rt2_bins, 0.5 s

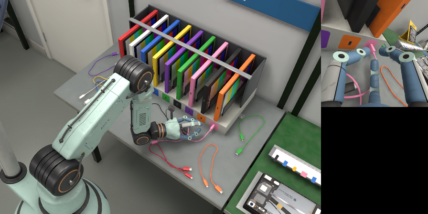R 532 -162 65, 79 -60 -14, -59 -80 11, 21, tips 0 -18 147, 16 9 147, -17 10 147. Base. Camera -185 -526 1205, 48 38 -79, 61 -79 -1

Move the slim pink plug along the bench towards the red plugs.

0 126 139 144 145 128 128 240 128 131 127 124 126 127 132 126 126 128 128 128
